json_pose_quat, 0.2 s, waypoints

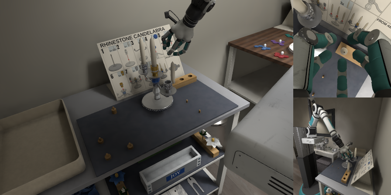R 676 -238 1066, 55 14 -83, -50 -73 -46, 40, tips 0 -28 147, 26 -9 147, 16 22 147, -16 23 147, -26 -8 147. Base. Camera 85 414 1437, 63 -50 -59, -68 -73 -10
{"arm": {"position": [0.676, -0.238, 1.066], "rotation": [0.168, -0.898, 0.326, -0.244], "gripper": 0.040, "thumb": [0.000, -0.028, 0.147], "index": [0.026, -0.009, 0.147], "middle": [0.016, 0.022, 0.147], "ring": [-0.016, 0.023, 0.147], "little": [-0.026, -0.008, 0.147]}, "base": [0.000, 0.000, 0.000]}

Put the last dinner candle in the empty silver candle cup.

{"arm": {"position": [0.677, -0.245, 1.041], "rotation": [0.168, -0.893, 0.334, -0.251], "thumb": [0.000, -0.027, 0.147], "middle": [0.016, 0.023, 0.147], "ring": [-0.016, 0.022, 0.147]}}
